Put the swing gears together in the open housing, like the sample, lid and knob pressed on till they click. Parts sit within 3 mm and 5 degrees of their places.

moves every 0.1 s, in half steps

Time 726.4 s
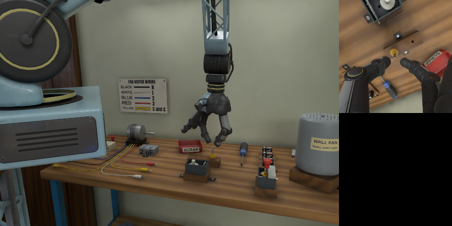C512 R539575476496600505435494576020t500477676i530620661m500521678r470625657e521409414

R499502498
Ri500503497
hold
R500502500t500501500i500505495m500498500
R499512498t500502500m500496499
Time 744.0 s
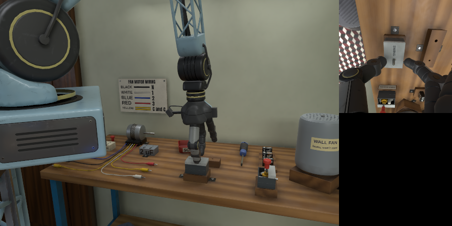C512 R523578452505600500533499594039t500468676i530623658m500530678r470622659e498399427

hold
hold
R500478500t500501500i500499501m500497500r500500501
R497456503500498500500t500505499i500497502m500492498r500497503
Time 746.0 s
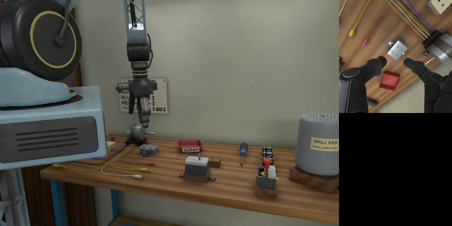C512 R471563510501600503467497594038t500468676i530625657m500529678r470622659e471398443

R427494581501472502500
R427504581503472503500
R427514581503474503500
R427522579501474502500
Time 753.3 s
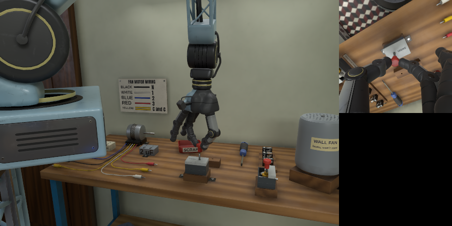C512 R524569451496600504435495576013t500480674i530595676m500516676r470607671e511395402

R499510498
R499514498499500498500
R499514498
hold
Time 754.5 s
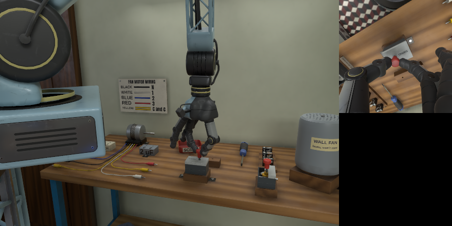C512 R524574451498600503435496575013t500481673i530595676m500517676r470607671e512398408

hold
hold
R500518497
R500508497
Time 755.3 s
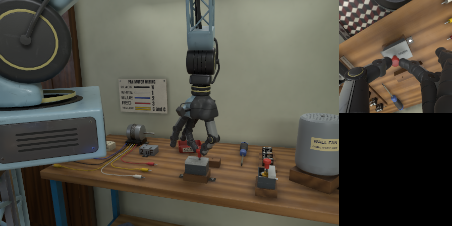C512 R524573450497600503435496575013t500481674i530595676m500517676r470607671e512398406

hold
R500496500
Rt500523490m500465482
Rt500508497m500487495
Rt500500499m500500501
Rt500500499m500501500
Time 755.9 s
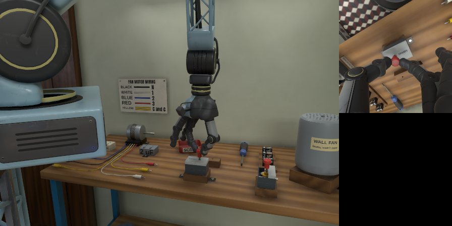C512 R524573450497600503435496576015t500479674i530595676m500518677r470607671e512397406

Rt500500499
Rt500500499m500500499
Rt500498500m500502499
Rt500496500m500503499
hold
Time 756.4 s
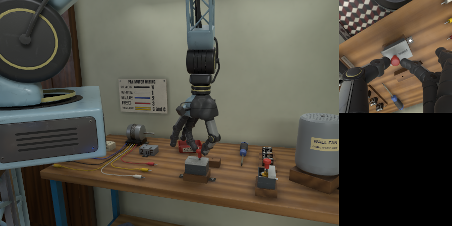C512 R524573450497600503435496576022t500476674i530595676m500521676r470607671e511397406

Rt500497501i500511494m500503501r500507495
R500496500t500496501i500517491m500505501r500510493
R500480500t500493502i500517490m500508502r500513490
R502460499t500489501i500515490m500511501
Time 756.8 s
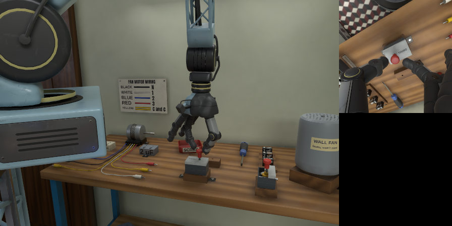C512 R524570451498600503435496576033t500471675i530611667m500528678r470617664e511396405

R500440497t500490501i500513490m500509501
R502428496i500510492r500505496
R503422497i500507495m500503500
R502424499i500504497r500505496
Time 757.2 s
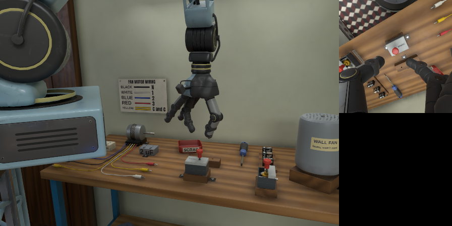C512 R524555450498600503435496576049t500463676i530624657m500535678r470621661e503388394

R502438499r500505496
R502456499
R503478500
R500492500r500502498
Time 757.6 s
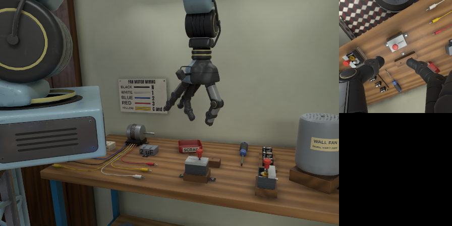C512 R524547450498600503435496575049t500463676i530625657m500535678r470623659e497383388

R500500500
hold
hold
hold
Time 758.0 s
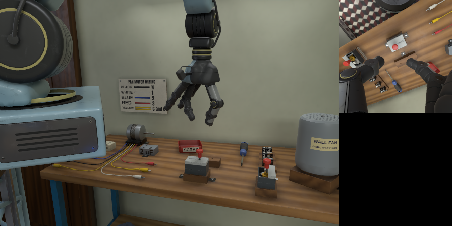C512 R524547450498600503435496576049t500463676i530625657m500535678r470623659e498383388

hold
hold
hold
hold
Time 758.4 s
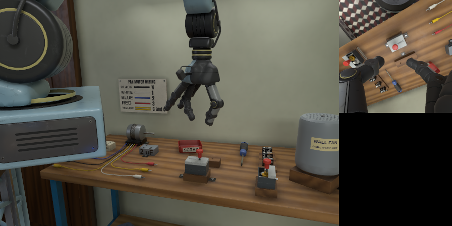C512 R524547450498600503435496576049t500463676i530625657m500535678r470623659e498383388

done
